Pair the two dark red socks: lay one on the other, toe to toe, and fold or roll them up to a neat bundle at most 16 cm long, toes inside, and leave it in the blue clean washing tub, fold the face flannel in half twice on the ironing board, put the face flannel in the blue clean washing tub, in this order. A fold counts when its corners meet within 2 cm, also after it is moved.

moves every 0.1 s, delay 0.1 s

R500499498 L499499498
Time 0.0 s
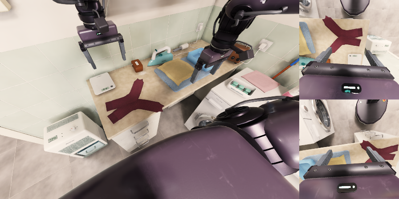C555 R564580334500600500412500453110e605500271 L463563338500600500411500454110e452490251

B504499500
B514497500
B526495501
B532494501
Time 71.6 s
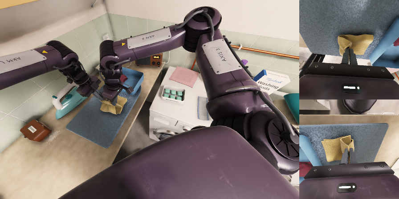C555 R454619323479597490471484406003e541532332 L435620332531595491531499595003e409532266

R494489469506500497500 L488488467
R497492476505500498500 L491491475
R500496487 L495494486
R503498496501500498500
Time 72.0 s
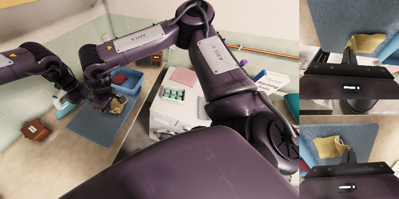C555 R450615311482598498470493405003e533528330 L431616319531595491531499595003e397528254

hold
hold
hold
hold
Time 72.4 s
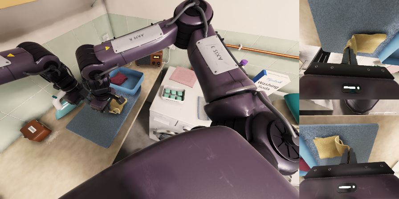C555 R450615311482598498470493405003e532528329 L431616319531595490531500595003e397527253

R502507493499500499500e495501499 L497505493
R501515489 L497513489
R501519487498500499500 L496517487500501501500
R501519488497500499500 L496516489
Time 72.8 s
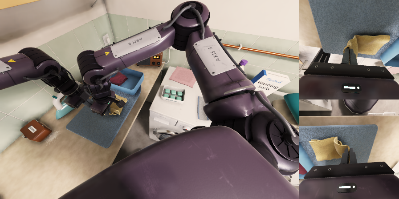C555 R449620308482598497470491405003e531529329 L430620316531595490531500595003e395529252

R505510500495500500500 L501509501
R509500514493499502500 L505499515
R513495523491499502500 L509493524
R514494526491500502500 L510492528
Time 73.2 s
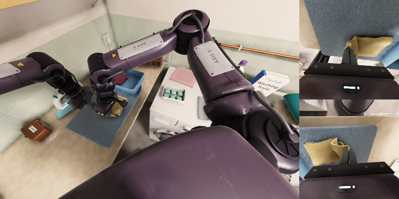C555 R451622312479597486471481406003e537534332 L432623320531595490532500595003e398531256

R512497527491500502500 L509496530501500501500
R511503527492499502500 L508501529502500500500
R511510527493499501500 L507508528503499500500
R510515525495499501500e504508502 L507514528503499500500
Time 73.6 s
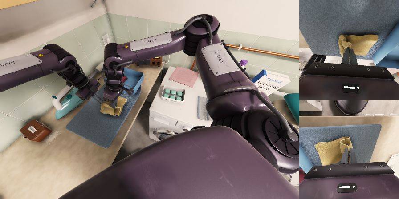C555 R454623323476594476472470409003e543537333 L435623332531595491532499595003e405533263

R510517523497500501500e501506501 L506516527503500500500
R510517523498500500500 L506516524504500500500
R510516520 L506514521
R508514516 L504513518502499500500
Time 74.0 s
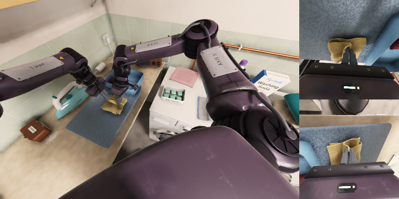C555 R458631334475593472473466410003e545540333 L439631343532594495531495595003e414539271

R507512513 L504511516
R506510510 L502508512
R505506505 L500504507
hold
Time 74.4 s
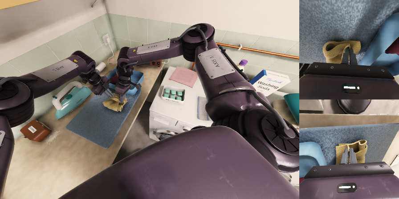C555 R459635340475593472473466410003e544542334 L441636350533594495530494595003e424546277

L498499500501500501500
hold
hold
R502496495501500498500 L496494495
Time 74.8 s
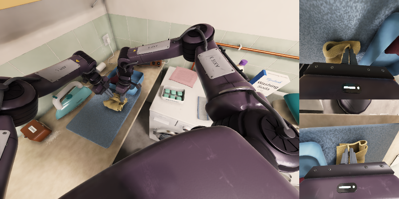C555 R460635340475593472473466410003e544543334 L441636350533594495531494595003e425547278

R501486488503500498500 L494486488500500501500
R498478480506500497500 L492478480499500501500
R495474475507500496500 L490473473
R493475469508500496500 L488472468498500501500
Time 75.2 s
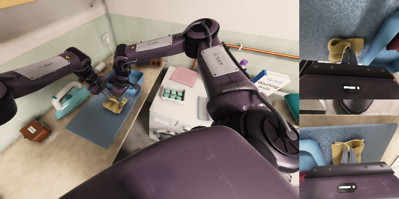C555 R458629334477595479472473408003e545539333 L440629344532594495531495595003e419541273

R492478466509501496500 L487476464498500502500
R491484465510501495500e478483492 L487483462498500502500e475481477
R491490463510501495500e472484491 L486489462
R491497464510500496500e471490491 L486496462
